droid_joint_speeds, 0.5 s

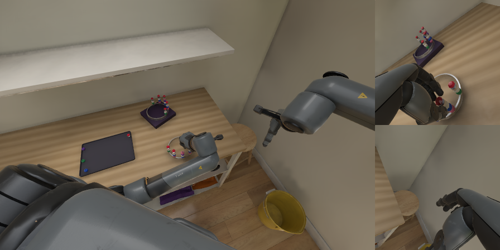R joints 69 70 -65 118 -125 81 -98, 520 -144 1074, 0 0 -100, 96 -28 0, 96, tips 17 -13 122, 29 106 123, 6 107 125, -18 107 121. L joints 5 14 -42 103 -24 -102 95, 466 150 866, 0 0 -100, -55 -83 -1, 20, tips 17 -29 124, 25 -65 125, 6 -65 124, -13 -40 66. Torso joints 752. Camera 120 28 1500, 58 23 -78, 36 -93 0

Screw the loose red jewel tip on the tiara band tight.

[0.00, 0.00, 0.00, 0.00, 0.00, 0.00, 0.00, 0.00, 0.000, 0.000, 0.000, 0.000, 0.000, 0.000, 0.000, 0.000, 0.000, 0.000, 0.000, 0.000, 0.00, -0.01, 0.00, 0.00, 0.00, -0.01, 0.00, 0.94, 0.000, -0.016, 0.002, -0.001, 0.014, 0.000, 0.000, 0.016, 0.002, 0.000, 0.000, 0.000, 0.000]
